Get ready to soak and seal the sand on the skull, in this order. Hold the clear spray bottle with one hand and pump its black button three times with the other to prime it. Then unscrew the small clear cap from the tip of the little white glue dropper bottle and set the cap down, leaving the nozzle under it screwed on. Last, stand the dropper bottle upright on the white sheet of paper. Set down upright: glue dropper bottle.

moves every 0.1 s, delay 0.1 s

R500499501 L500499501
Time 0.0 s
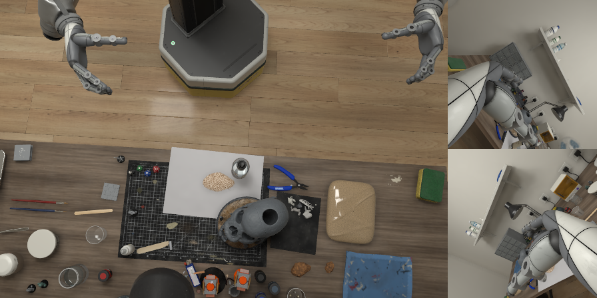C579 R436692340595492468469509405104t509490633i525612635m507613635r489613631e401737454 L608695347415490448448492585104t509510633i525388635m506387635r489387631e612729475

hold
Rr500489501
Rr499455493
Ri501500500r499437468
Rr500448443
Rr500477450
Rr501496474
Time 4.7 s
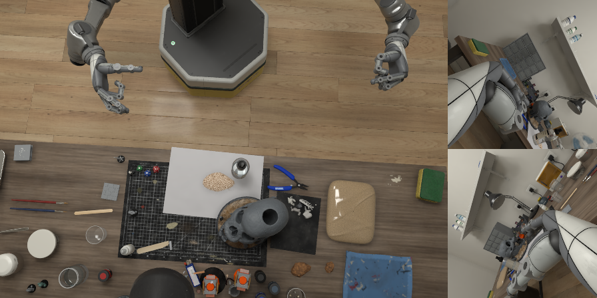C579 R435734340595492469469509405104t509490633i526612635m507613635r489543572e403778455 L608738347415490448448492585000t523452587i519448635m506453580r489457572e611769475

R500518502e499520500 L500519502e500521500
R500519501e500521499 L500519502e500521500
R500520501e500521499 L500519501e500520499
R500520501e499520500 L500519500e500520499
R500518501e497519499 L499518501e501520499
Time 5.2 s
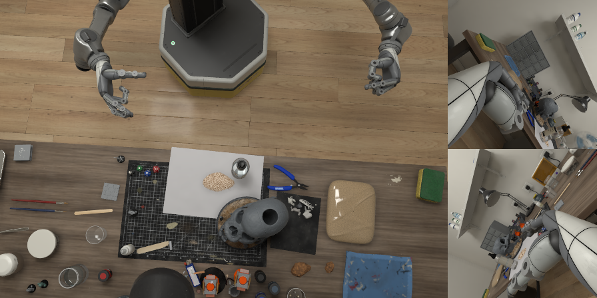C579 R436745340595492468469509405104t509490633i526612635m507613635r489543572e403789455 L608749347415490448448492585000t523452587i519448635m506453580r489457572e611780475

R500513501e494518498 L499514501e502519499
R500508501e496512498 L500508501e502512499
Re499505499 L500503501e500505499
hold
hold
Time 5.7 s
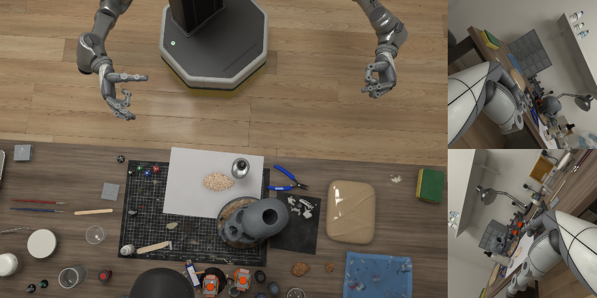C579 R436750340595492468469509405104t509490633i526612635m507613635r489543572e401796454 L608754347415490448448492585000t523452587i519448635m506453580r489457572e612788475

hold
R503500498500500501500t500503501i500499501m500499500 L495497498499501497500
R507500494500501502500t501506501i500495501m500496500 L489493495497501493500
R512499490501501502500t501509501i500492501m500492500 L483489491496502489500
R515499488501502503500t502510500i500491500m500490500 L477486488495503485500
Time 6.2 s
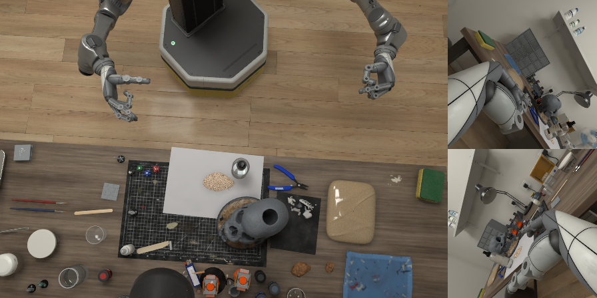C579 R438751338594493468468509406097t509495634i526606637m507610635r489543572e400796453 L605753345414495449449498586000t523452587i519448635m506453580r489457572e612787473

R520499484501503504500t501504499i500497498m500495500 L471482484494504481500
R523498481502503505500t500502500m500495500 L465480481493504478500
R526498478502503506500t500504500i500506499r501501499 L462477480492504476500
R528498477502503506500t501517500i500498501m500490500r501501497 L462477480492505476500
R530498476502503506500t500501500i500497500m500498500r500500499 L462477480492505476500
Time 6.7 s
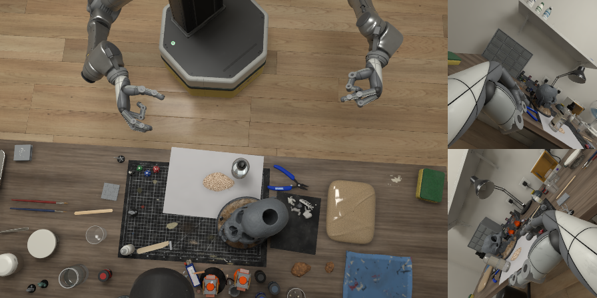C579 R450751327593502463463509407082t511504634i526603636m506600635r489544571e391792442 L587744335414523454461527588000t523452587i519448635m506453580r489457572e613780461

R530498476502503507500t500506500i500493500m500496500 L461477479492505476500
R529498476502503507500t499492500i500499499m500503500r500500501 L458476477492505475500
R529498476502502507500r500500501 L456476476492504476500
R529499476502502507500 L454476474493504477500
R529499476501501507500 L453475473494504477500
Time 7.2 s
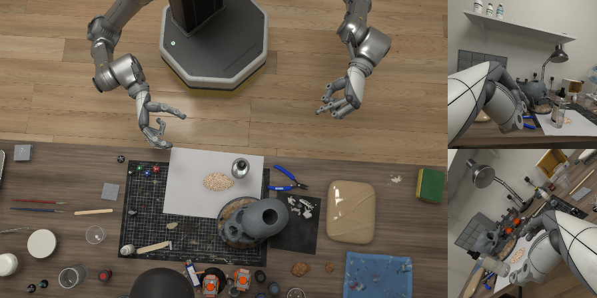C579 R466751313591514460459508409078t511504634i525598635m506598635r489543571e392794417 L565733322428553456487552585000t523452587i519448635m506453580r489457572e612765443

R529499476501500507500 L453475473494504478500
R530500477501500507500e519501456 L453476473494504479500e484452463
R530501477500499507500e520500459 L453477472495504480500e483445465
R530502478500498506500 L454477471495503481500e474448465
R527502480500498506500 L453477471496503482500
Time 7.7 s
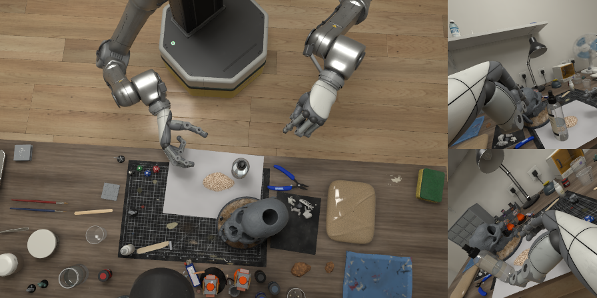C579 R482752299588526461459503409079t511503634i525599635m506598635r489543571e401795392 L540721306450574455518559579000t523452587i519448635m506453580r489457572e604740423

R524502482500498505500 L454477471496503483500
R520501486500498504500 L460480475496502484500
R516501489500498504500 L467484479497502487500
R512500493 L476487485498501491500
R508500496500499502500 L484491491498500495500
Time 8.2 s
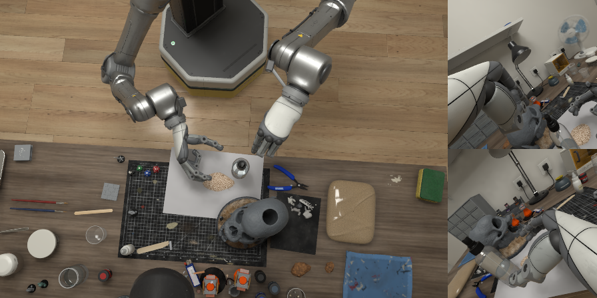C579 R494754290587533464462500407079t511503634i525599635m506598635r489543571e407792378 L520712291470583453539555574000t523452587i519448635m506453580r489457572e583717408

L493495497499500498500
R501499500
hold
hold
hold
hold
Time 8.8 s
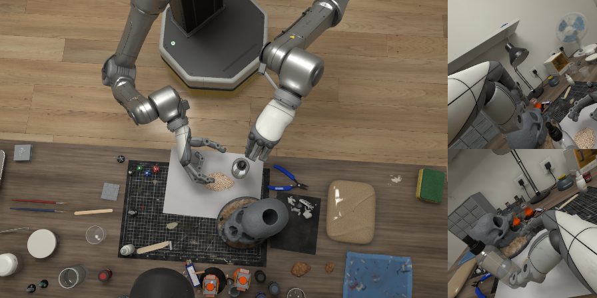C579 R495754289587534465463500407079t511503634i525599635m506598635r489543571e408791376 L517711289473584452541555573000t523452587i519448635m506453580r489457572e578713406

R500498503
L501498503
R500498502
hold
hold
R507499502t500501500i500496500m500497500 L498502501500501499500
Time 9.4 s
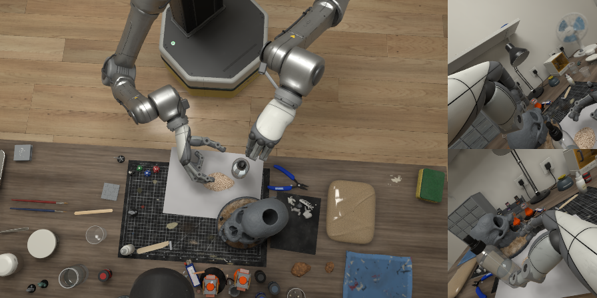C579 R495754289587534465463500407079t511503634i525599635m506598635r489543571e408791376 L517710290473584452541555573000t523452587i519448635m506453580r489457572e578713406

R515500502t501504500i500494500m500495500 L497504499500503499500
R522502501t501508500i500494500 L497507497501505499500e492494499
R526503499499499500500t500503500i500495500m500495500 L497509497501506499500e491490497
R526503497t500503500m500496500 L496509497501506499500e488491496
R524503496t500502500 L496508497501506499500e486492497
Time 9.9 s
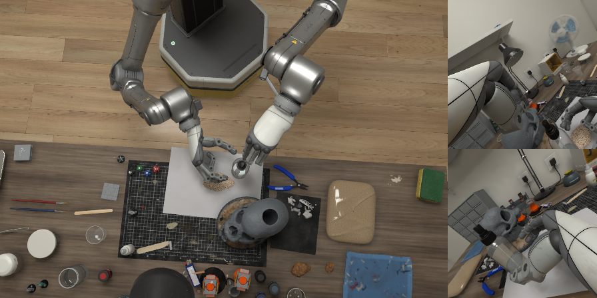C579 R505755289588534465463500407066t512509634i525591635m506592635r489543571e415793373 L515714288471585456547553570000t523452587i519448635m506453580r489457572e576710405

R519503496 L496505499501504499500e487493496
R513502496t500501500i500498500m500499500 L498503500501503500500e490495498
R506500499t500509499i500494500m500494499r500500498
Rt500501500i501500500m500499500r500501500
Ri500502500r500500501 L500499502
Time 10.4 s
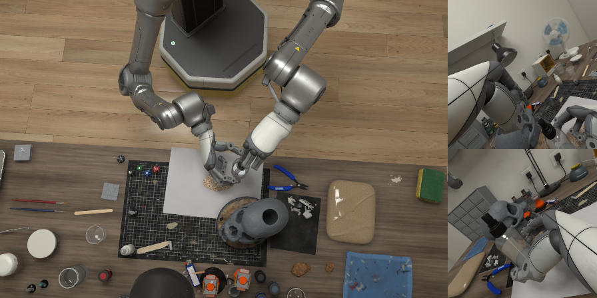C579 R512757287588534466464500407056t513515634i525586635m506587635r489543570e422794369 L514717287469586459552552568000t523452587i519448635m506453580r489457572e572707405

Rt500501500i500498500m500499500r500500501
Rt501504500i500495500m500495500
Ri500495500
Rt501505500i500495500m500495500
Ri500495500m500495500
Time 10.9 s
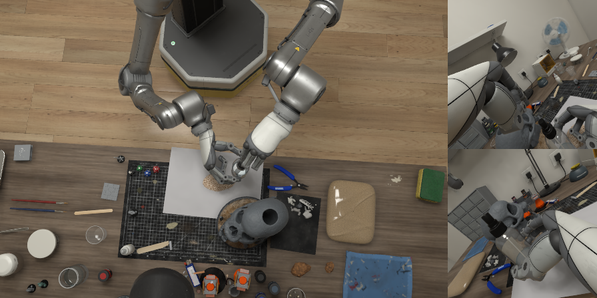C579 R512757287588534466464500407051t513517634i526584635m506584635r489544571e422794369 L514717286469586459552552568000t523452587i519448635m506453580r489457572e572707405

Rt501504500i500495500m500495500
Rt500499500i500499500m500501500
R501499501t501516497i499494499m500494498r500500499
Rt503532492i498486497m500486496r500500497
R500498501t504542486i498480495m500479493r500500497
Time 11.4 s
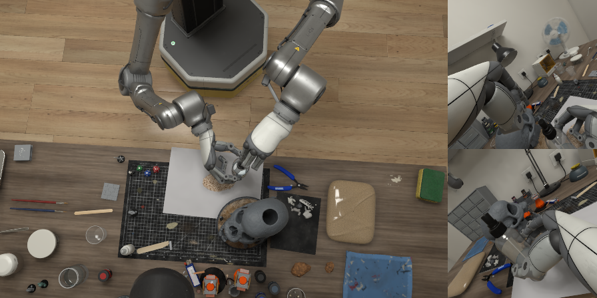C579 R513757287588534466464500407044t514520634i526580635m506581635r489544571e422794369 L514717286469586459552552568000t523452587i519448635m506453580r489457572e572707405

Rt504540487i498479495r500500497
Rt504540486i498477494m499478493r500500497
Rt504540486r500500497
R500494501t504541485i497479494r500500497
R500490501t504541485r500501497
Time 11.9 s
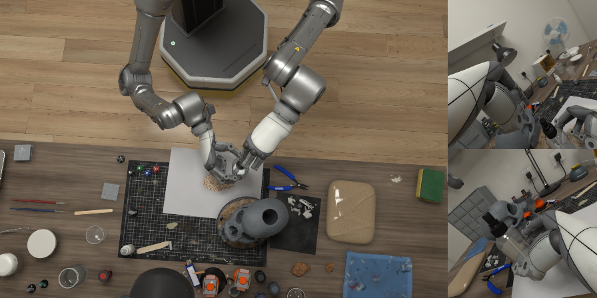C579 R513757287588534466463500407041t514522634i526578635m507580635r489544566e422794369 L514717286469586459552552568000t523452587i519448635m506453580r489457572e572707404

R500488502t504541485r500501497
R500489502t504541485r500501497
R500493501t504541485r500501498
Rt504541485r500501498
Rt504541485r500502499
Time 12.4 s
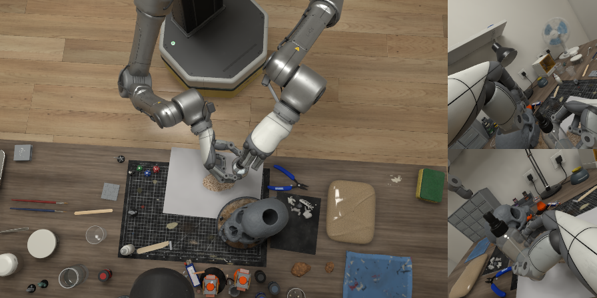C579 R513753287588534466464500407041t514522634i525579635m506580635r489545561e423792366 L514717286469586459552552568000t523452587i519448635m506453580r489457572e572707405

Rt504541485
Rt504541485 L500500503
Rt503541485 L499505503e500498500
Rt503541485 L498511503e502498501
Rt503541485 L498512504e503500501
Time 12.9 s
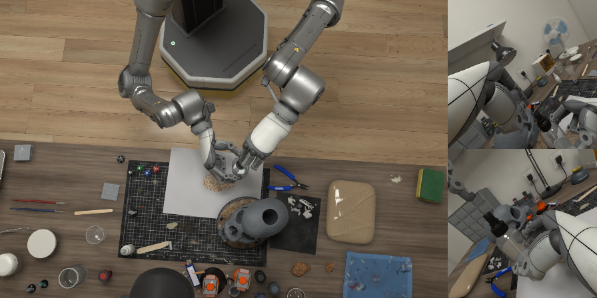C579 R513753287588534466464500407041t514522634i525579635m506580635r489547560e423792366 L514719287469586459552552568000t523452587i519448635m506453580r489457572e572707405

Rt503541485 L498513504e502502500
Rt503541485 L499514503e501502500
Rt503541485 L500515502
Rt503541485m500479492 L501517502
R500497501500500500500t503541485 L501519502
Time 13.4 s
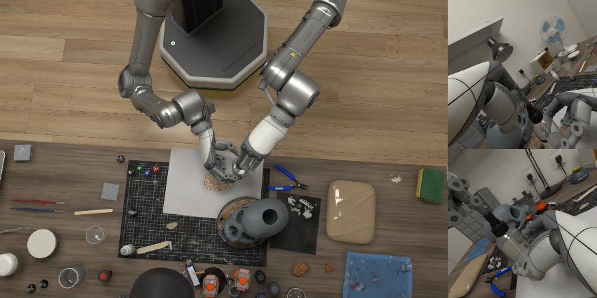C579 R513754287587534466463500407041t514522634i525579635m506580635r489547560e423792366 L513727287469585459552552568000t523452587i519447635m506453580r489457572e575708405

R500495502t503541485 L500514502500500499500
Rt503541485 L499507502i500504499
Rt504541485 L500496502
Rt504541485 L500488502i501506498
Rt504541485 L500487502i501505498
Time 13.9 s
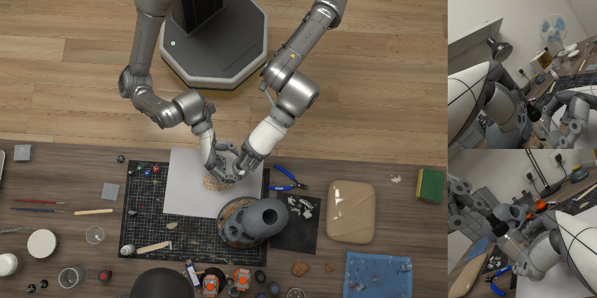C579 R513753287588534466464500407041t514522634i525579635m506580635r489547560e423792366 L513727287469585458552552568000t523452587i518447635m506453580r489457572e576709406

Rt504541485 L499490502i500504499
Rt505541485m499479493 L500500502
Rt505541485 L500511502
Rt505541485 L500517502i500498501
Rt505541485 L500519502i500499500e500508500
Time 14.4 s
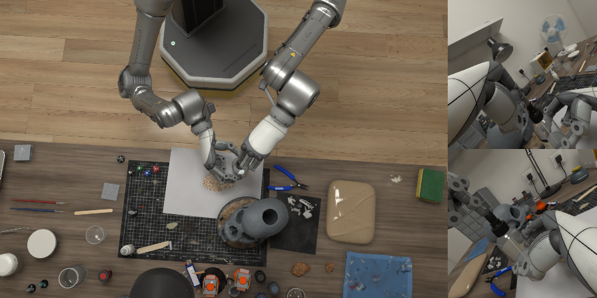C579 R513753287587534466463500407041t514522634i525579635m506580635r489547560e423792366 L513727287469586458552552568000t522452587i519449634m506453580r489457572e575708405

Rt505541485 L500514502e498506499
Rt504541485 L500507503
Rt504541485 L499497502
Rt504541485 L500488502
Rt504541485 L499487502
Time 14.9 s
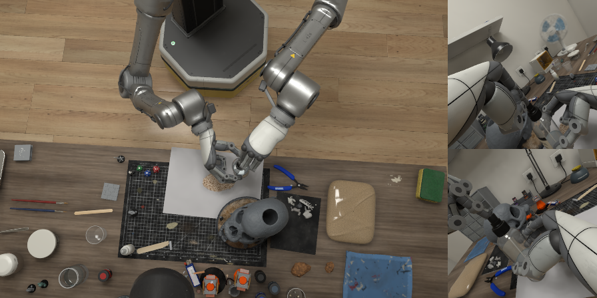C579 R513753287588534466464500407041t514522634i524579635m506580635r489547560e423793366 L513727287469585458552552568000t522452587i519449634m506453580r489457572e576709406

Rt504541485 L500491502i499500500
Rt504541485 L500500502i499500500
Rt505541485 L500510502i499498501
Rt505541485 L500516502
Rt505541485 L500519502i500499500
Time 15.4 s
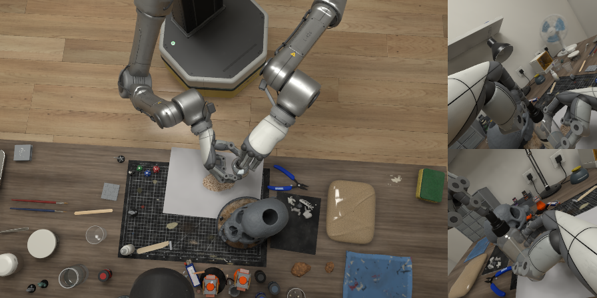C579 R513753287587534466463500407041t514522634i525579635m506580635r489547560e423792366 L513727287469586459552552568000t522452587i518448635m506453580r489457572e575708405

Rt505541485m500479492 L500515502
Rt504541485 L499508502i500502499
Rt504541485 L499496502i500503499
Rt504541485 L499487502i501505499
Rt504541485 L500486502i501505499
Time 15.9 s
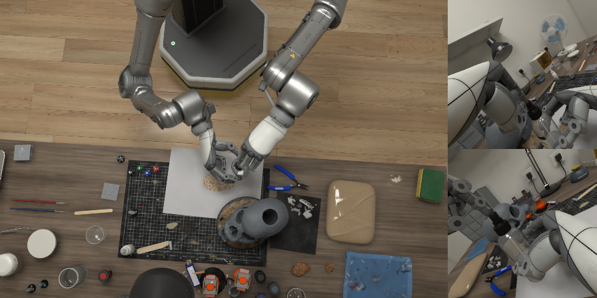C579 R513753286588534466464501407041t514522634i524579635m505580636r489547560e423792366 L513727287469585458552552568000t522452587i518444636m506453580r489457572e576709406

Rt504541485 L499488502i501504499e493491499
Rt504541485 L500490502i500504499
Rt505541485 L500492502i500501500
Rt505541485 L500494502
Rt505541485 Li500499500
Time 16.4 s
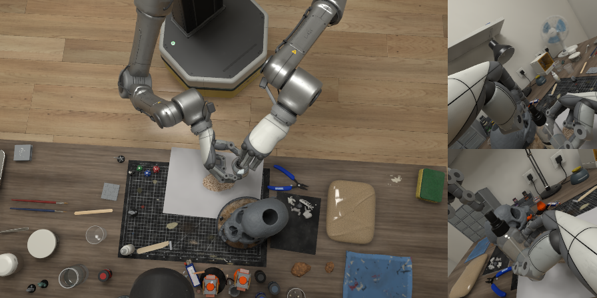C579 R513753287588534466464500407041t514522634i525579635m506580635r489547560e423792366 L513722287469586459552552568000t522452587i519449634m506453580r489457572e574705405

Rt505541485
Rt505541485 L500499503
Rt505541485
Rt505541485
Rt505541485
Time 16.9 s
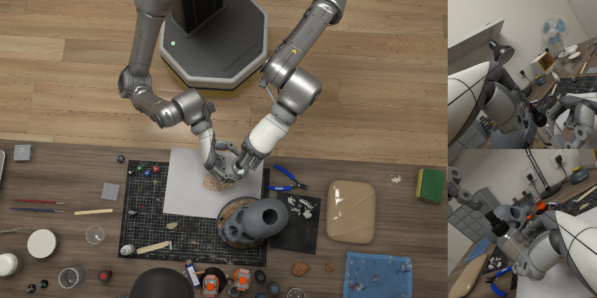C579 R513753287588534466463500407041t514522634i525579635m506580635r489547560e423792366 L513722287469586459552552568000t522453587i519451634m506453580r489457572e574705405

Rt505541485
Rt505541485
Rt505541485
Rt506541485
Rt506541485
Rt506541485
Rt506541485
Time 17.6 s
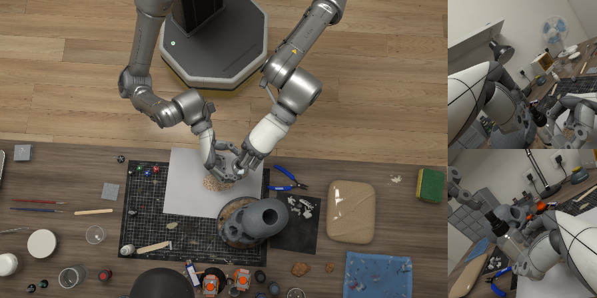C579 R513753287588534466463500407041t514522634i525579635m506580635r489547560e423792366 L513722287469586459552552568000t522453587i519451634m506453580r489457572e574705405

R500499501t506541485 L499496503
R500502501500500502500t506541485 L499491503
R500504501500500503500t506541485 L500485503
R500505502500500503500t506541485 L500482502
R500505502500500503500t506541485e501501501 L501483502
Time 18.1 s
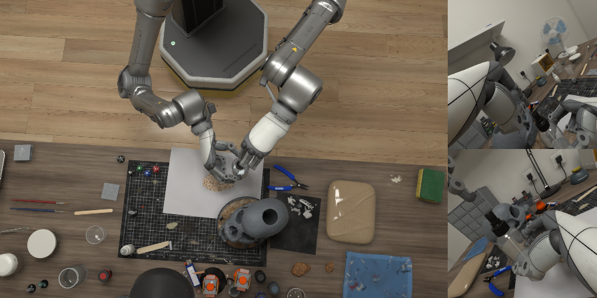C579 R513754286587536466463499407041t514522634i525579635m506580635r489547560e422792366 L513719287469586459552551568000t522453587i519451634m506453580r489457572e574703406

R500504501500500503500t506541485e502500500 L500486503
R501503501501500503500t506541485 L500491503
Rt506541485 L500496502
Rt507541485
Rt507541485
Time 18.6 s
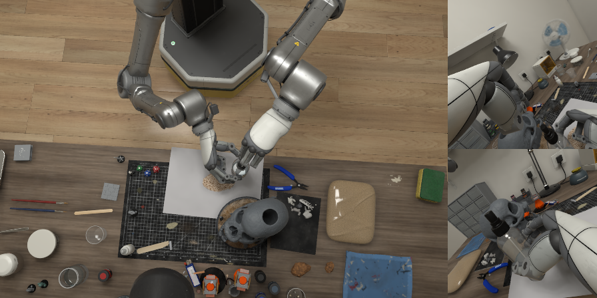C579 R513757287585541466464498407041t514522634i525579635m506580635r489547560e422792366 L513713287469586459552551568000t522453587i519451634m506453580r489457572e572700406

Rt507541485
Rt507541485
R500499501t503522495i499489498m500489497
Rt500499500i500499500m500499500
Ri500501500m500501500
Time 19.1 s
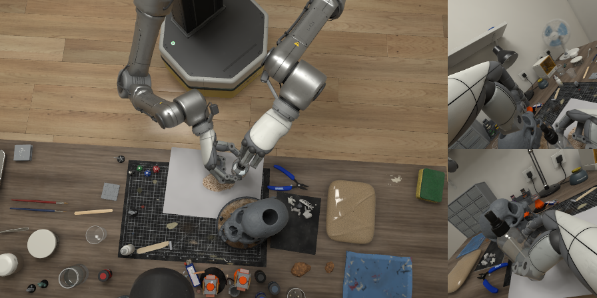C579 R513757287585541466464498407042t514522634i525579635m506580636r489547560e422792366 L513713287469586459552552568000t522453587i519451634m506453580r489457572e572700406

hold
Rt500501500i500501500m500501500
Ri500501500
Rt500497500i500505500m500504500
Rt499493500i500509500m500508500r500498505
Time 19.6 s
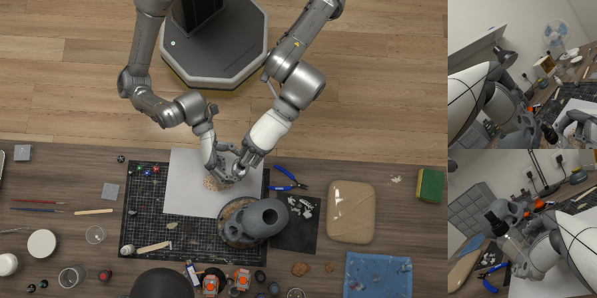C579 R513757287585541466464498407047t513519634i526582635m507583636r489547560e422792366 L513713287469586459552552568000t522453587i519451634m506453580r489457572e572700406

Rt498490499i500510500m500511499
Rt498490500i500510500m500510500r500499506
Rt499492500i500509500m500508500r500499506
Ri500505500m500504500
Ri500501500m500501500r500499503
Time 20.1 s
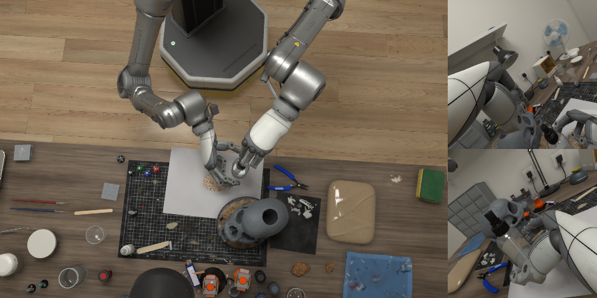C579 R513757287585541466464498407073t511507634i526596636m507596636r489545568e422792366 L513713287469586459552552568000t522453587i519451634m506453580r489457572e572700406

Rr500499502
R496497503499500499500m500499500 L500495503
R488494506499500498500 L500490503
R479491508499500497500 L502484505500502499500
R472489510500500496500t500501500 L505481509499505498500
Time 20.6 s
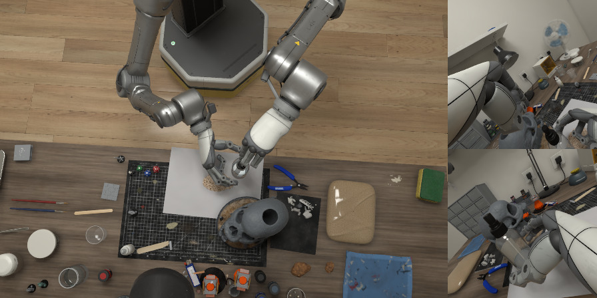C579 R510756287585539466463498407076t511505634i526597636m507597636r489543571e420792367 L513712287469586459552552568000t522453587i519451634m506453580r489457572e572699406

R467486507500500496500e477496513 L509485514499509497500
R462483499500501498500e476491509 L515494518499512495500
R456481491501502500500e474484504 L517501522499515494500
R451479484501504501500e473480500 L518502525499518494500
R449480478502508502500t501503500i500497500m500497500e478480497 L520502526499519493500
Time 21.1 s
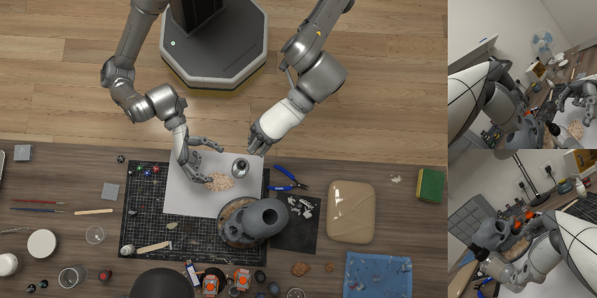C579 R491748288586536465462501408076t511505634i526597636m507597636r489543571e407787373 L519707294469587463567548556000t522453587i519451633m506453580r489457572e576698407

R451483473502512502500t501505500i500494500m500493500e487483494 L520502526498519493500
R455487468502517502500t501505500i500491500m500495500e495486490 L520502527498520493500
R457492463502521503500t501505500i500496500m500495500e502489486 L520503527499520493500
R458496461502524503500t501505500i500496500m500496500e506491484 L519503527500519492500
R458501462502526502500t500501500i500499500m500499500e509493484 L519503527500519492500
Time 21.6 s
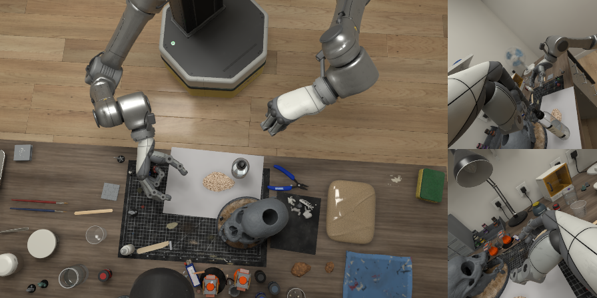C579 R464741271574540446441502420063t512511634i526589636m507591636r489543571e400778369 L530708307468590470588540527000t522453587i519451633m506453580r489457572e581699409

R461504467501526502500t500510500i500494500m500495499r500500499e512496485 L519503526499518493500
R467509472501524502500t500501500i500499500m500498500r500501500e501487487 L517503524499517493500
R472514475502524502500t500505500i500497500m500496500e467446489 L516502523499516493500
R472519477502525502500t500497500i500501500m500501500r500500501e453408486 L514501523500516494500
R470521480501525502500i500501500e471405481 L514502522500514494500
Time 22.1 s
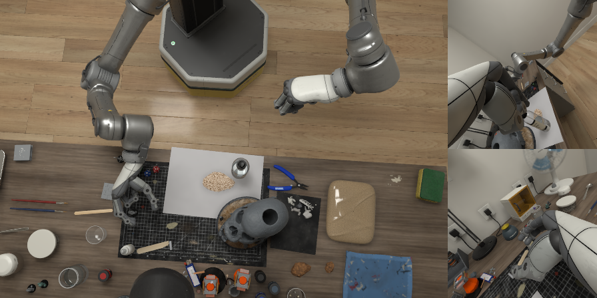C579 R444746252543545422412503453053t513517634i526586636m506585635r489544571e396766362 L540710319471593477596528496000t522453587i519451633m506453580r489457572e580695409

R473520483501522502500e496434479 L512503518500512495500
R478515487502518502500e510463480 L510502515500510496500
R485510491502513501500r500500499e511481485 L505501512500507497500
R490506495501508501500e509488489 L503500509500504498500
L502500506
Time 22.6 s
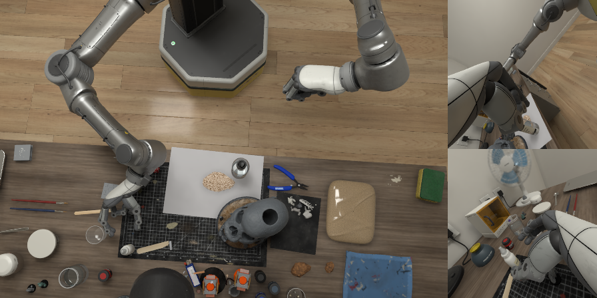C579 R430756242511547412401501487055t513515634i526586636m507587635r489544572e391735353 L546711327474595481595521476000t522453587i519451633m506453580r489457572e579692409

R499498501
L500500504500500499500
hold
hold
hold
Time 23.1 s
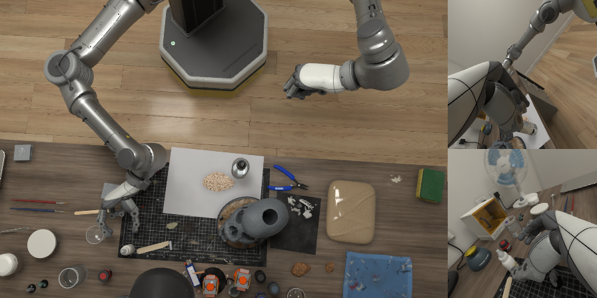C579 R428756242509547412400500490056t513515634i526586636m507587635r489544571e392733352 L546712328475595482595520474000t522453587i519451633m506453580r489457572e579692409

hold
hold
L499500504
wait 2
L500499503
hold
Lt500499503i499494502m500500501
Lt498502521i498480505m500498514
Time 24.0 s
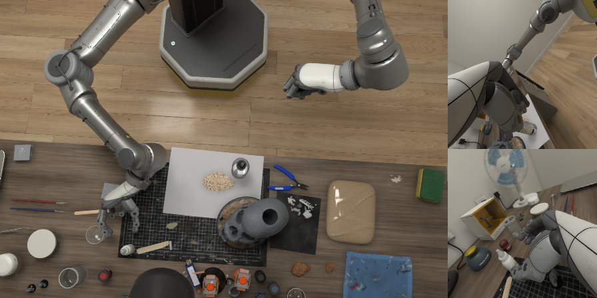C579 R428756242509547412400500490056t513515634i526586636m507587635r489544571e392733352 L546712328475595482595520474000t522453587i519451633m506453580r489457572e580693410

Lt493521542i500458505m499487536
Lt489546542i506447500m499454549
Lt490550524i505459497m501440538
Lt494536505i506477496m502452516
Lt498517498i503490498m501476502
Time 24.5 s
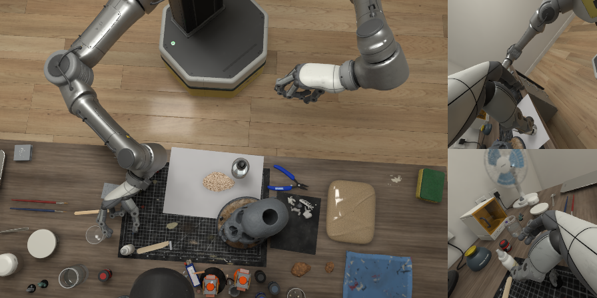C579 R428756242509547412400500490056t513515634i526586636m507587635r489544571e392733352 L546712328475595482595520474072t511493635i522398638m505412634r489457572e580693410

Li502496499m500492499
Rt500501500i500499500 Lt500501500i501499500m500499500
R501502497500501500500t501504500i500496500m500496500e506503495 Lt501495500i501503500m500505499
R503506491500503500500t501505500i500495500m500495500e513502489 Lt501492501i500507501m500508500
R504510485500503500500t501505500i500495500m500495500e517498485 Lt502490500i500509500m500510500
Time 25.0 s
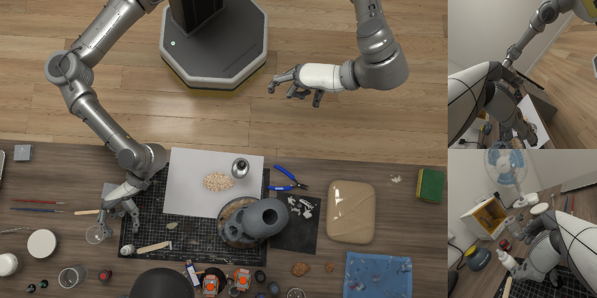C579 R428757241508547412400500491053t513516634i526585636m507586635r489544571e393733352 L546712328475595482595519474102t509509633i526390635m507390635r489457572e580693410

R504511483500503500500t501504500i500496500m500495500e519497484 Li500510499m500510500
R502511483500503500500t499500500i500499500m501500500e518500486 Li500510499m500511500
R502510485t500505499i500497499m500498499r500500499e516500488 Lt500498499i500509500m500511500
R501509488t500501500i500499500m500499500r500500501e514502490 Lt501494500i500510500m500511500
R501507490t500501500i500499500m500499500r500500501e511501492 Lt501491500i500510500m500511500
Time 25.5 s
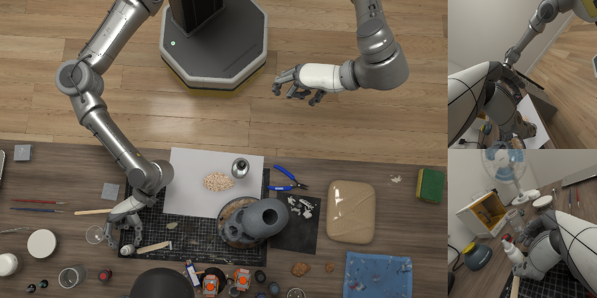C579 R430764232503548412400500496042t514521634i526579635m507580635r489544571e401732345 L546712328475595482595519474075t511498634i525406635m506407635r489457572e580693410

R500505494t500506500i500496500m500497500r500500499 Lt502490500i500511500m500511500
Rt500501500i500499500m500500501r500500499 Lt502489500i500511500m500511500
Rt500499500i500501500r500499500 Lt502489500i500511500m500505500
R500498502t500500501i500499500m500499500r500500501 Lt502489500i500504500m500505500
Rt501503500i500495500m500495499 Lt502490500i500503500
